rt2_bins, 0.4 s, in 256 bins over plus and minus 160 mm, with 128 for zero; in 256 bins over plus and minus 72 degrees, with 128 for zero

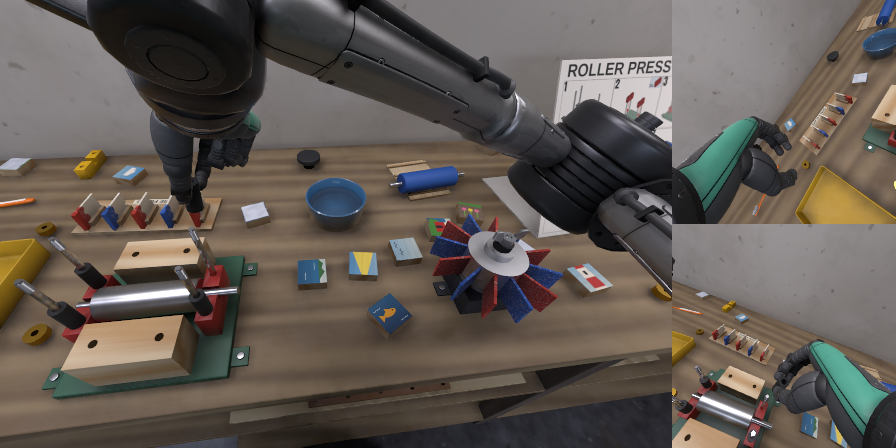R 411 113 208, 2 37 -93, 100 -1 1, 9, tips 15 36 124, 24 57 125, 6 61 125, -10 42 56, -22 42 51. L 498 448 242, -1 0 -100, -90 43 1, 28, tips 15 -26 124, 24 -68 125, 6 -69 126, -10 -40 66, -21 -39 60. Base. Head -7 36. Camera 163 -10 390, 69 -10 -72, -12 -99 2

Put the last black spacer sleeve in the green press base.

0 124 134 117 128 128 129 255 128 128 128 128 128 128 128 128 128 128 128 128 128 128 128 128 128 128 128 128 128 179 128 128 128 128 128 128 128 128 128 128 128 128 128 128 128 128 128 128 128 128
